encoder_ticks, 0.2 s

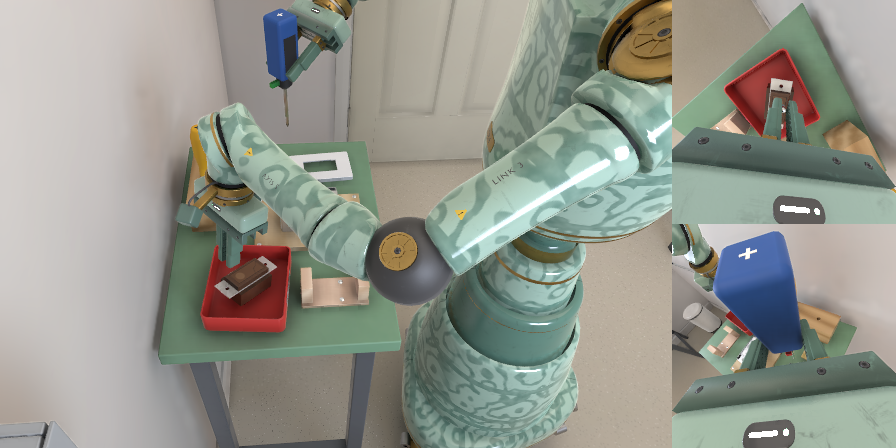R joints 99 47 -122 114 16 -16 -97, 506 -85 244, 52 68 -51, 79 -62 -3, 42. L joints 57 29 -60 80 84 -115 -49, 537 230 110, 10 14 -98, 80 -60 -1, 8. Torso joints 400. Base. Camera 323 740 769, 7 -67 -74, -99 -12 2
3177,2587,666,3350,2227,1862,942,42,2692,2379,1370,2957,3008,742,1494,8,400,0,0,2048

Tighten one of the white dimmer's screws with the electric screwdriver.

3177,2588,666,3352,2226,1862,942,31,2699,2359,1361,2982,3038,719,1466,7,400,0,0,2048
